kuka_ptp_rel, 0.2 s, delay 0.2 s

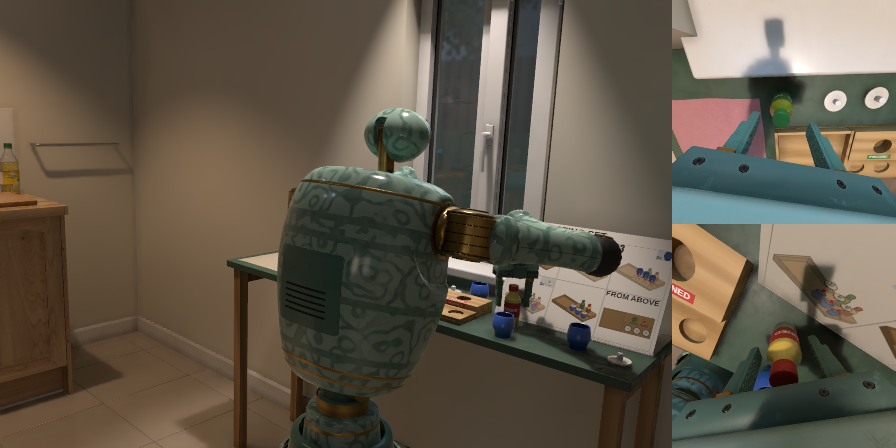R joints 92 40 -82 108 120 -114 60, 497 -164 848, -1 0 -100, 70 -71 -1, 65. L joints 100 37 -73 62 124 -125 52, 645 320 921, 0 1 -100, -26 -96 -1, 65. Torso joints 215. Base. Camera -964 -848 1314, 72 67 -17, 68 -73 3

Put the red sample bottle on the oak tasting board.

; hold
